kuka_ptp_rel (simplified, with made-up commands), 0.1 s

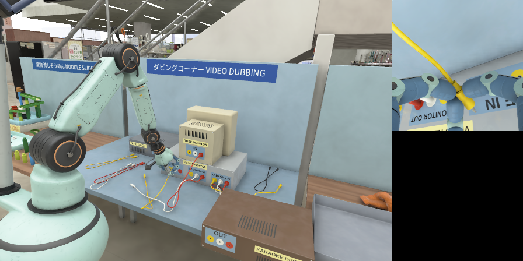R joints 8 31 126 33 -14 -71, 478 -108 74, 44 -21 -87, 80 53 28, 7, tips 0 -10 130, 12 7 131, -10 3 130. Torso joints 295. Base. Camera -439 -661 622, 86 41 -29, 44 -90 4

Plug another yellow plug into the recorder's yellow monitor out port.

PTP_REL {A1 0.29, A2 2.63, A3 -1.70, A4 2.82, A5 -3.15, A6 0.49}
GRIP(0.0)
